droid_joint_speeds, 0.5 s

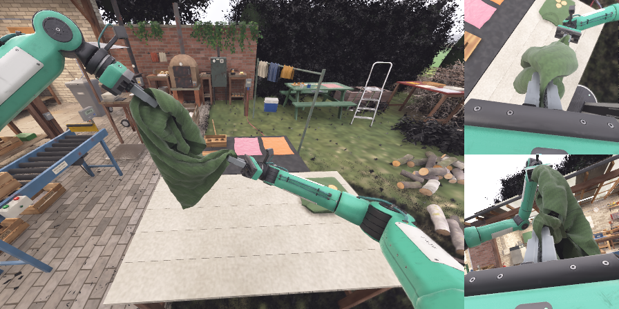R joints 58 34 -74 85 17 58 -113, 610 -15 499, -8 85 53, 98 17 -13, 3. L joints 99 50 -64 91 114 -85 -21, 625 216 711, 23 -62 -75, -94 -35 1, 7. Torso joints 853. Base. Head -2 36. Camera 144 -2 860, 81 -3 -59, -4 -100 0

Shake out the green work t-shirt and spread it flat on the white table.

[0.14, 0.31, 0.12, 0.38, 0.16, -0.40, 0.14, 1.00, 0.02, 0.00, -0.09, -0.01, -0.08, -0.17, -0.03, 0.95, 0.002, 0.000, 0.000, 0.000, 0.00, 0.00]
